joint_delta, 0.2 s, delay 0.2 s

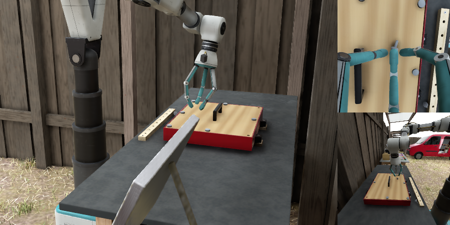R joints 88 17 -111 100 89 -84 -72, 492 -48 107, -12 -26 -96, -91 41 1, 26, tips 0 -20 200, 17 10 200, 16 -9 181. Torso joints 485. Base. Camera 883 -1418 521, -33 90 -30, 94 34 0

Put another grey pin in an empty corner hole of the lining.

R490450484460493469750500t500500500i500500500m500500500 T501 B500500500
